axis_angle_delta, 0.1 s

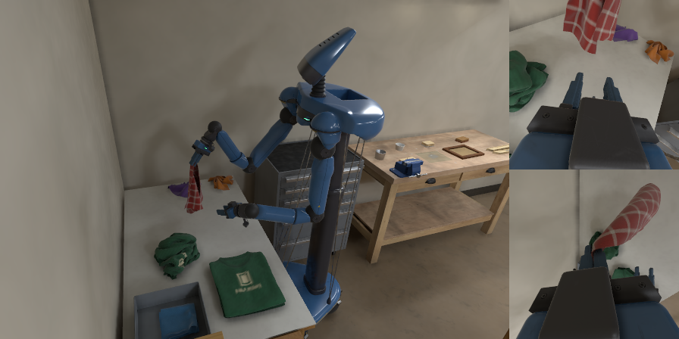R 636 -149 392, 57 15 -81, -73 -35 -59, 6. L 507 3 173, 53 -74 -41, -81 -58 1, 40. Base. Camera 733 1431 1206, -24 -85 -48, -97 25 3

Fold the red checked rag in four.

right position: -0.2 0.0 0.1; rotation: 0.52 0.13 -0.84 4.7; gripper: 0.5
left position: 0.0 0.0 0.0
